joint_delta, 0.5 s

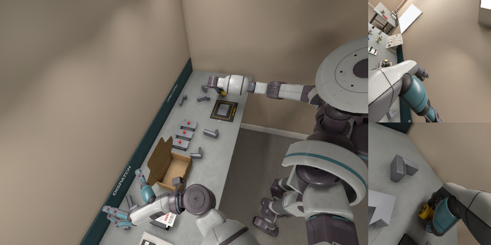R joints 52 33 -39 68 8 -103 74, 747 -478 28, -28 -11 -95, 36 -93 0, 32, tips 22 31 153, 33 83 155, 9 84 154. L joints 78 114 -57 136 -150 61 -11, 497 610 621, 99 -5 -14, -4 -99 10, 119, tips 21 14 152, 30 -130 154, 6 -130 154. Torso joints 565. Base. Camera 135 607 1204, 47 -43 -77, -80 -58 -17

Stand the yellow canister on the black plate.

R468522532578509499536485t503533489i498483495m499484494 L499500498500499499501500m500500500 B500500500
